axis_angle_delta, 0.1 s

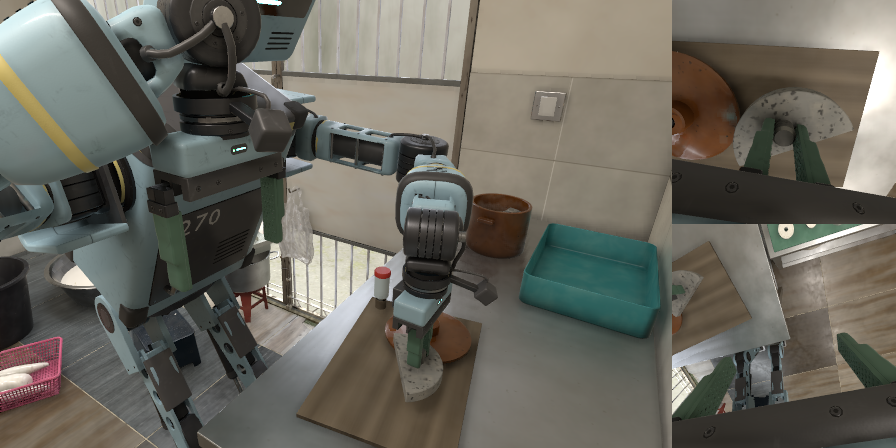R 432 -250 346, 0 0 -100, 0 -100 0, 110. L 536 14 88, 0 0 -100, 2 -100 0, 22. Base. Camera 734 -499 540, -53 75 -40, 82 58 1

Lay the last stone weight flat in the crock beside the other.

right position: 0.0 0.0 0.0; rotation: -0.99 0.16 -0.06 0.1
left position: -0.6 5.3 1.1; rotation: 0.00 0.00 1.00 11.5; gripper: 0.0
base: 0.0 0.0 0.0
